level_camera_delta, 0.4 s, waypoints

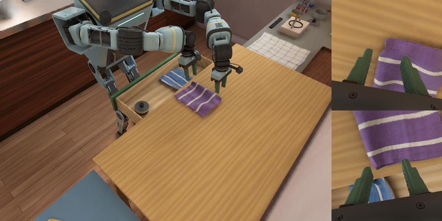R 146 799 890, 20 96 -20, -71 0 -70, 47. L 291 801 799, 14 99 -9, -68 3 -73, 46. Base. Camera 1745, 1 78 63, 100 -1 0

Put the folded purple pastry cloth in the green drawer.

R528500507495494496500 L500499500500500500500 B500500500
